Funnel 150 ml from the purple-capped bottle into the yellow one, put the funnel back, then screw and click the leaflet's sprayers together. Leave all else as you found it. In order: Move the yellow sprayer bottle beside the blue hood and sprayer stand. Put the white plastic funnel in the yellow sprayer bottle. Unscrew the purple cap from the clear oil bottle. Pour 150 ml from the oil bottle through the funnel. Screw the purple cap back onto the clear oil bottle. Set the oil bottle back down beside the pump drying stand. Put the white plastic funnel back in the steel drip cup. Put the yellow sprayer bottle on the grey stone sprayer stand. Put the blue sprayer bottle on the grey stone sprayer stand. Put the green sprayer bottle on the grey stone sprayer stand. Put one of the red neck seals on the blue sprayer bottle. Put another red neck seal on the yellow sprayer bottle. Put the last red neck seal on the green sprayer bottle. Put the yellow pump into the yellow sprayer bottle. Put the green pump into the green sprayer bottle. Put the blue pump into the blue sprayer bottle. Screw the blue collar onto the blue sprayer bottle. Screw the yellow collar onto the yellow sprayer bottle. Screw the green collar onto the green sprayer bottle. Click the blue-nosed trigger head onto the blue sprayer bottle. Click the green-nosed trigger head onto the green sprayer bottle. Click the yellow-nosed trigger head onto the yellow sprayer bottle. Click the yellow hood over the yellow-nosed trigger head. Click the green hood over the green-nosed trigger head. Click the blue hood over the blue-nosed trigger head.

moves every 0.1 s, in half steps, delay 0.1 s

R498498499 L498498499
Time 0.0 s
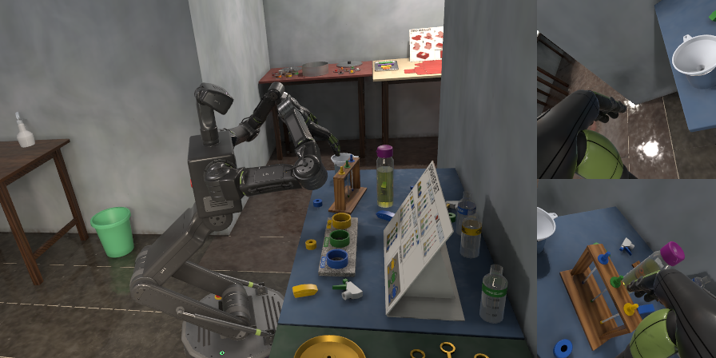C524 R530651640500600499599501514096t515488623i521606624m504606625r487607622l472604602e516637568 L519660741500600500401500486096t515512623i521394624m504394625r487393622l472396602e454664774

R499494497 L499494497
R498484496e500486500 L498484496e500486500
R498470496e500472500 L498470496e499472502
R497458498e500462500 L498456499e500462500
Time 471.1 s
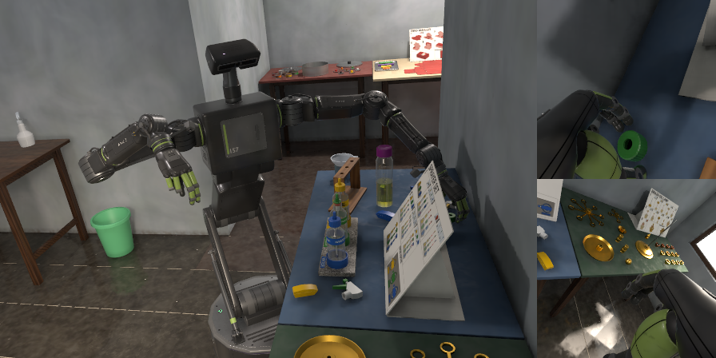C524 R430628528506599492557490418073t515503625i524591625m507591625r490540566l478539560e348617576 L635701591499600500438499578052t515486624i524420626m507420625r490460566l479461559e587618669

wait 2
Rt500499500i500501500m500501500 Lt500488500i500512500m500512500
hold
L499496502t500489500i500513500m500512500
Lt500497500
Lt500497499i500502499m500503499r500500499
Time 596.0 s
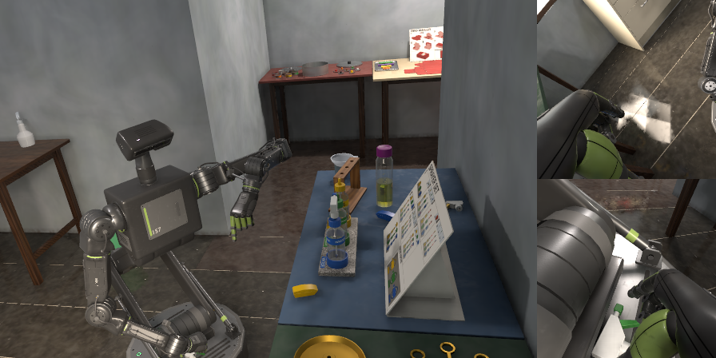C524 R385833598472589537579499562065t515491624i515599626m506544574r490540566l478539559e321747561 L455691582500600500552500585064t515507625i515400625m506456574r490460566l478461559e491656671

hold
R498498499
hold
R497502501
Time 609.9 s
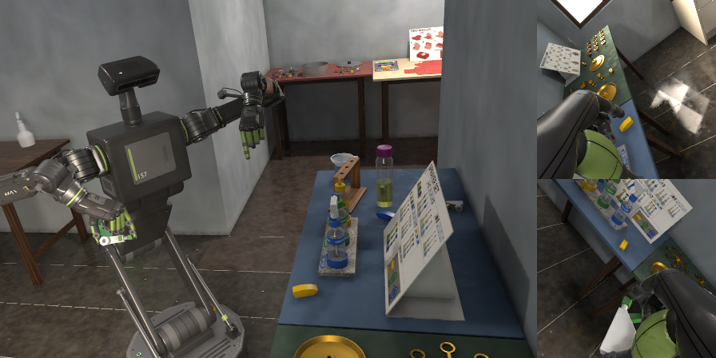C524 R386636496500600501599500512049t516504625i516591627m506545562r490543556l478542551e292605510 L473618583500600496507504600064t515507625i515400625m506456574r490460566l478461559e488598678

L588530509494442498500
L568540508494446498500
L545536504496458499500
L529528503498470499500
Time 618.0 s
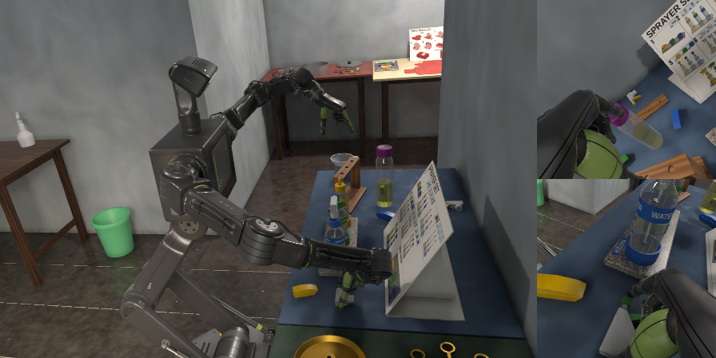C524 R528702503457590505513501599063t516494625i516599626m506544565r490542558l478541552e480630465 L545627630509600496407510536064t515507625i515400625m506456574r490460566l478461559e474603700

R498492499m500500505
R498480499r500501503l500500503
R498464499t500501500r500500502
R497444501t500501500m500500501r500500502l500500502
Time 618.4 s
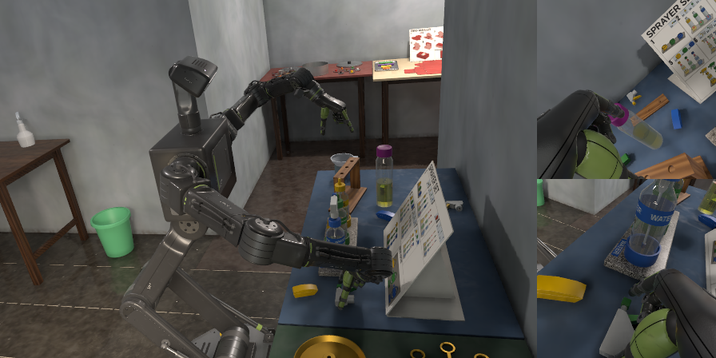C524 R528701503458590505513501599065t515492624i515601625m506543573r490541564l479540557e480629464 L545627630509600496407510536064t515507625i515400625m506456574r490460566l478461559e474603700

R497434501
R497438501r500499501
R497458501
R498478499
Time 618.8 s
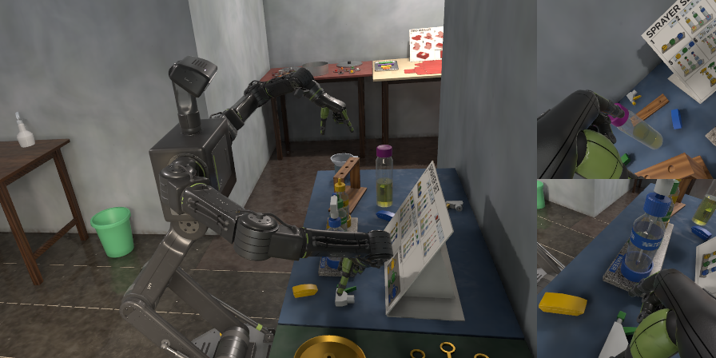C524 R528689503458590505513501599064t515493624i515601625m506543574r490541566l478539559e478624461 L545626630509600496407510536064t515507625i515400625m506456574r490460566l478461559e474603700

hold
hold
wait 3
R496498499
hold
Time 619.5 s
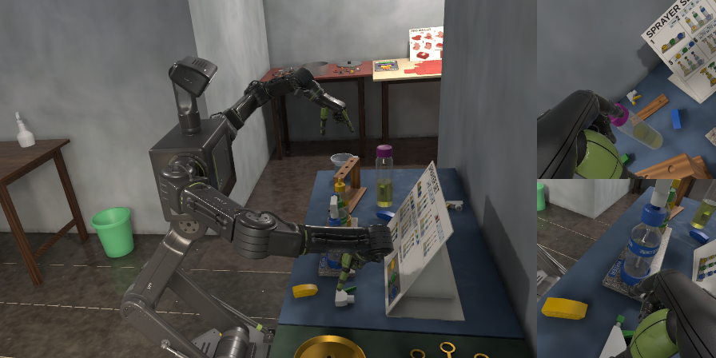C524 R528686503457590505513501599064t515493624i515601625m506543574r490540566l478540559e478623461 L545627630509600496407510536064t515507625i515400625m506456574r490460566l478461559e474603700

hold
hold
R494498501498500489500t500497499i500502499e485488487
R490498500497500476500
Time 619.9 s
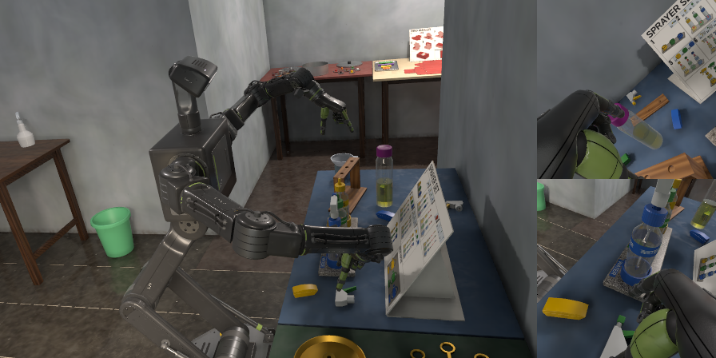C524 R527686503458591505513501599064t515493624i515600625m506543574r490540566l478540559e477623461 L545627630509600496407510536064t515507625i515400625m506456574r490460566l478461559e474603700

R483498500494502462500
R479498502492502451500t500499500
R475498505491502443500i500501500
R474500506490502440500e410488455
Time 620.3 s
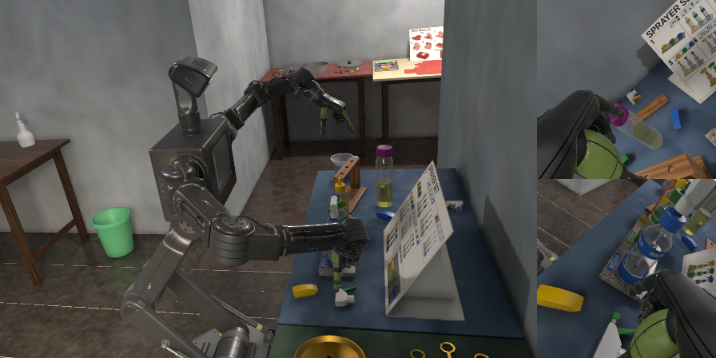C524 R525687504488599500515501599068t515490624i515602624m506543574r490540566l478540559e466620452 L545626630509600496407510536064t515507625i515400625m506456574r490460566l478461559e474603700

R474502506490502440500e411492463
R475502505490502440500e414496470
R475506505492502441500
R477504506491502443500
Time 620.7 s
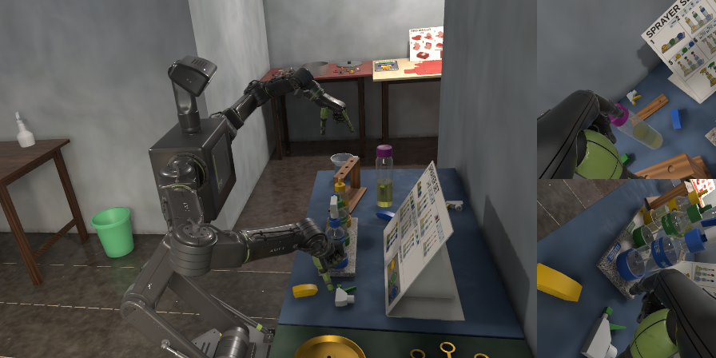C524 R522687504532594493517501599068t515490624i515603624m506543574r490540566l478540559e447618444 L545627630509600496407510536064t515507625i515400625m506456574r490460566l478461559e474602700

R481502506494502452500
R487502505494500462500
R488504504494500467500
R489504502494500469500
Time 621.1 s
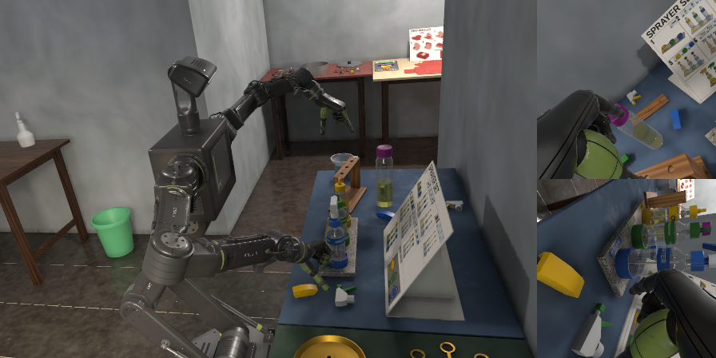C524 R519687505561578489518500598068t515490624i515603624m506543574r490540566l478540559e434620441 L545626630509599496407510536064t515507625i515400625m506456574r490460566l478461559e475603700

R487502501495500472500
R492500502495500479500
R496500499498500489500
hold
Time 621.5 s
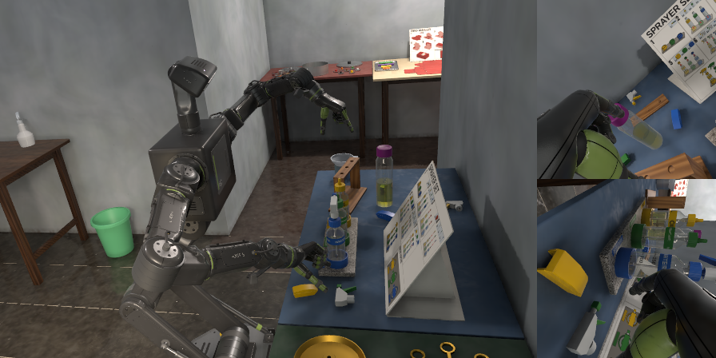C524 R517688506574566487518499598068t515490624i515603624m506543574r490540566l478540559e428623441 L545626630509600496407510536064t515507625i515400625m506456574r490460566l478461559e475603700

hold
R500498500
hold
hold
R503508499
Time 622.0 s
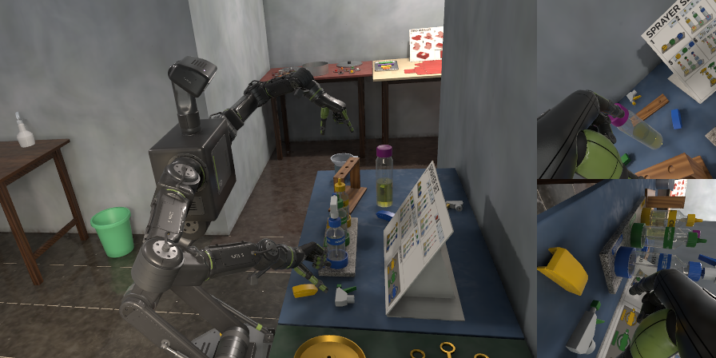C524 R518688506574566487518499598068t515490624i515603624m506543574r490540566l478540559e428624441 L545626630509600496407510536064t515507625i515400625m506456574r490460566l478461559e475603700

R508518498
R514532497499502502500
R518544495
R521548495
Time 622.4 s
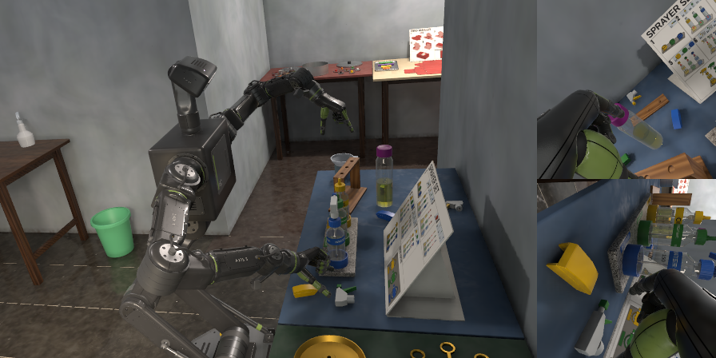C524 R520693506574566486519499598068t515490624i515603624m506543574r490540566l478540559e430626442 L545626630509600496407510536064t515507625i515400625m506456574r490460566l478461559e474603700

R518542495
R511530498
R507518497
R503508499
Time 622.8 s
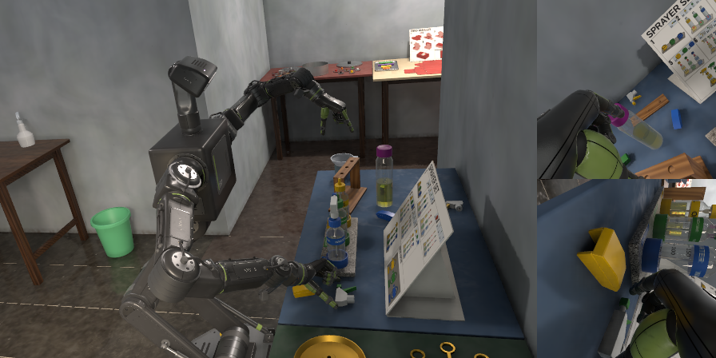C524 R524702505574566486519499598068t515490624i515603624m506543574r490540566l478540559e434632443 L545626630509600496407510536064t515507625i515400625m506456574r490460566l478461559e474603700

hold
hold
Rt500506501i500494501
Rt500514501i500485501
hold
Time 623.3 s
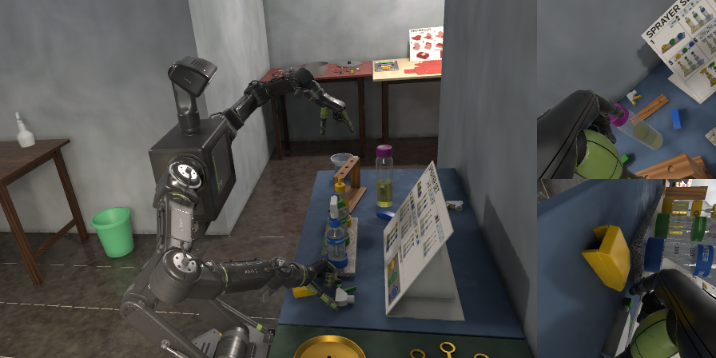C524 R524703505574566486519499598066t515492624i515601625m506543574r490540566l478540559e435633443 L545626630509600496407510536064t515507625i515400625m506456574r490460566l478461559e474603700

Rt500510500i500489500
Rt500503500i500496500
Rt501519501i501480500m500500498r500501498l501500498
Rt502536497i503464496m500500497r500500497
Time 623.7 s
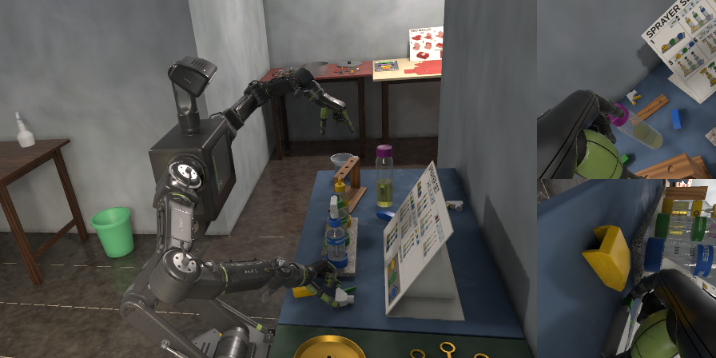C524 R524703505574566486519499598051t515501624i515591625m506543574r490540566l478540559e435633443 L545626630509600496407510536064t515507625i515400625m506456574r490460566l478461559e475603700

Rt502543495i503459494m500500497r500500497l501500497
Rt502544493i504458492m500500497r500500497
Rm500500497r500500497l500500498
Rm500500497r500500497l500500498
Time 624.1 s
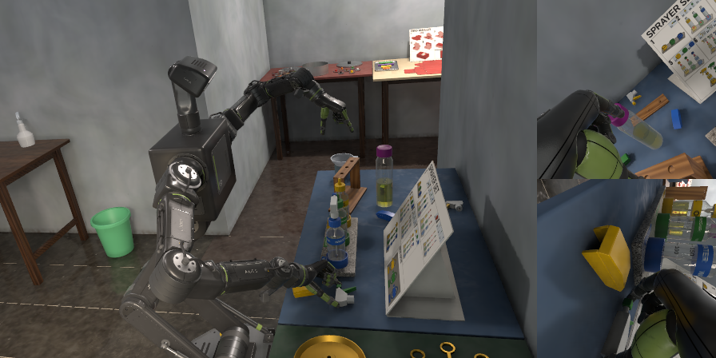C524 R524703505574566486519499598049t515502625i515589626m506543571r490540562l479540556e435633443 L545626630509600496407510536064t515507625i515400625m506456574r490460566l478461559e475603700

R498494499m500500497r500500497l500501498
R498486499502500501500
R499468502t504543493i502457491m500500497r500501497l500501498
R499448504
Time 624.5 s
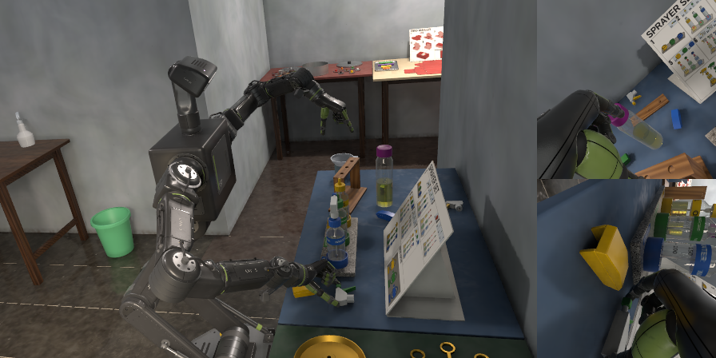C524 R524701504573567486519499598049t514503625i517589626m506544567r490540559l479540554e435632443 L545626630509600496407510536064t515507625i515400625m506456574r490460566l478461559e475603700

R503428507501500506500m500500497l500501498e503452492
R503416509502500511500t504544493m500501498r499501499e505448493
R503406514504500515500
R503402517505500518500
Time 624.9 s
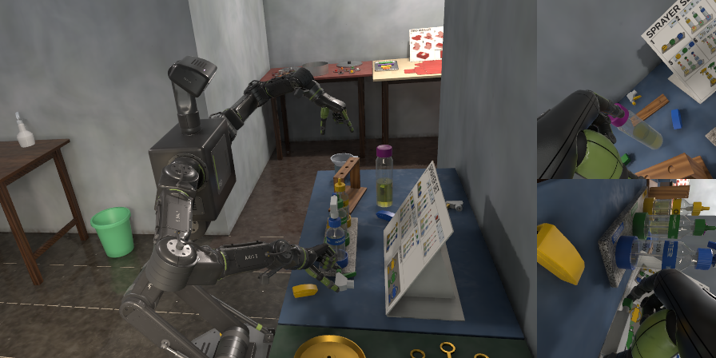C524 R525687506571569487519499598049t516503625i514589626m506544563r490541557l478542552e435623442 L545626630509600496407510536064t515507625i515400625m506456574r490460566l478461559e475603700

R505394518505500521500t502544493r500502499l500500499
R505384521506500523500
R506374523507500525500
R506368523506500526500
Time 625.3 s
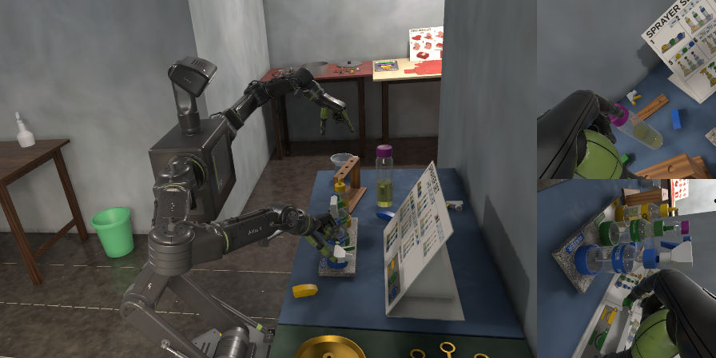C524 R526665509560579489519499598049t516503625i514589626m506544563r490543556l478542551e438614442 L545626630509600496407510536064t515507625i515400625m506456574r490460566l478461559e475603700

R506368523506500526500e548446516
R506368523506500526500
R506370523506500526500
R508384534507500529500t501544493
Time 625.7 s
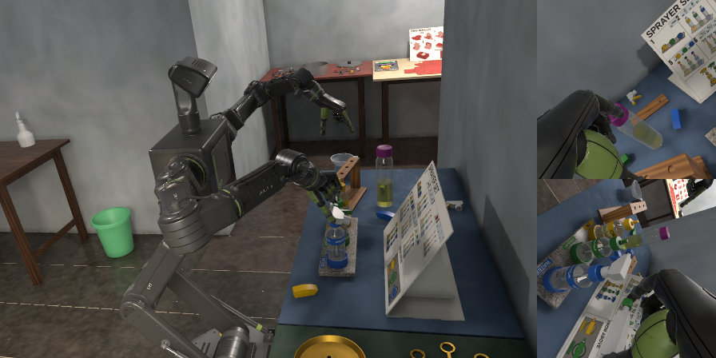C524 R527638514543590492519500598049t516503625i514589626m506544563r490543556l478542551e447603445 L545627630509600496407510536064t515507625i515400625m506456574r490460566l478461559e475603700

R512406550507500532500
R520434577507500539500e589442561
R524466599508500542500e598450577
R527486616508500544500e603466590
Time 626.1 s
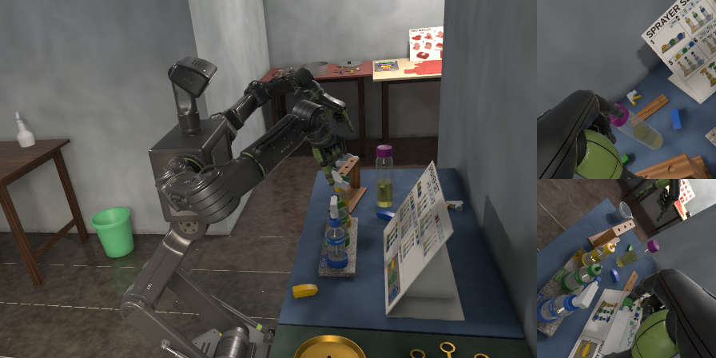C524 R529618525520598497519499598049t515503625i514589626m506544563r490543556l478542551e463591455 L545626630509600496407510536064t515507625i515400625m506456574r490460566l478461559e475603700

R528498621509500547500e601484601
R528510614510500548500e594502603
R525530602511500551500e585522602
R521554582513500552500
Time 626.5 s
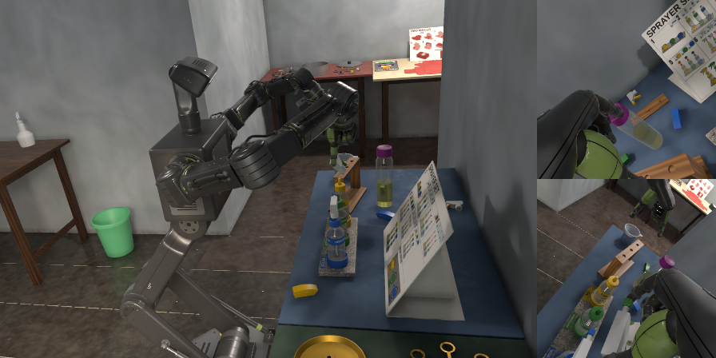C524 R534617550484599502519501598049t515503625i514589626m506544563r490543556l478542551e485587476 L545627631509600496407510536064t515507625i515400625m506456574r490460566l478461559e474603700

R520576562511500554500e569582586
R518586548511500554500e557608580
R513586541509500550500
R508566530507500536500t501543493
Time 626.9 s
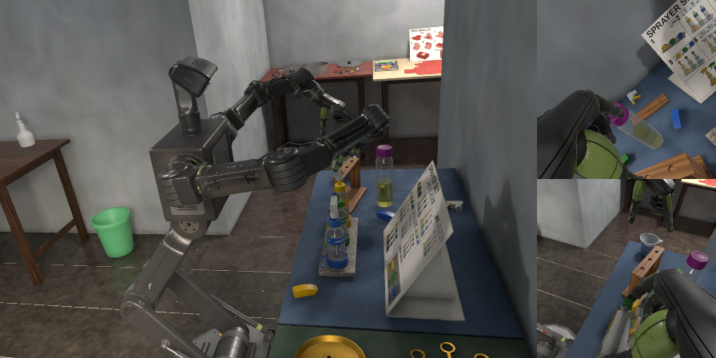C524 R537632567446583510519501598049t515503625i514589626m506544563r490543556l478542551e500603495 L545627631509600496407510536064t515507625i515400625m506456574r490460566l478461559e474603700

R504542519506500523500
R500516507
R496504499
hold
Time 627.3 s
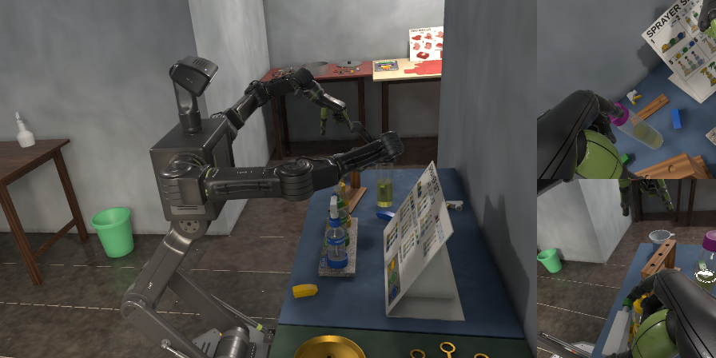C524 R538642572430570513518501598049t514503625i514589626m506544563r490543556l478542551e503613506 L545627631509600496407510536064t515507625i515400625m506456574r490460566l478461559e474603700

hold
hold
hold
R497498501500502500500
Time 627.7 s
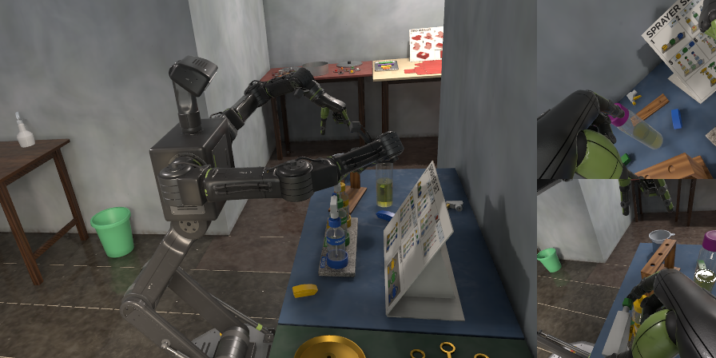C524 R538642572431571513519501598049t513502625i514589626m506544563r490543556l478542551e503613505 L545627631509600496407510536064t515507625i515400625m506456574r490460566l478461559e474603700

R496502499
R494506498498502499500
R494508498
R497510498
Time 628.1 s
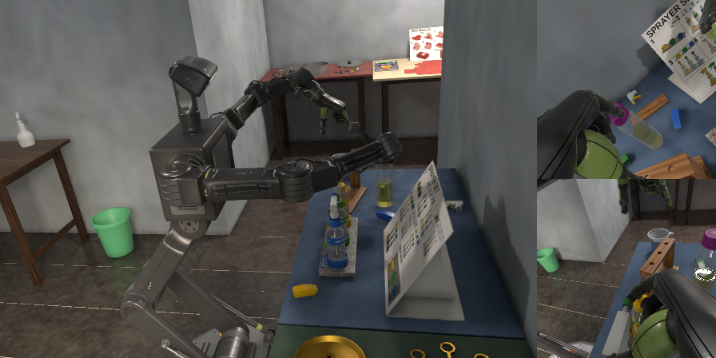C524 R538643572431571513520501598049t513502625i514589626m506544563r490543556l478542551e503614504 L545627631509600496407510536064t515507625i515400625m506456574r490460566l478461559e474603700

R497510498
R497510498
R497510498
R498508499
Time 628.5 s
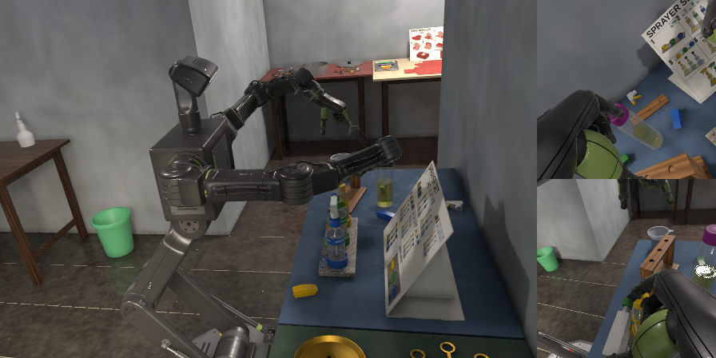C524 R538645572431571513520501598049t513502625i514589626m506544563r490543556l478542551e503615504 L545627631509600496407510536064t515507625i515400625m506456574r490460566l478461559e474603700

R497508498t504544493
R496510499
R497512498
R497514498
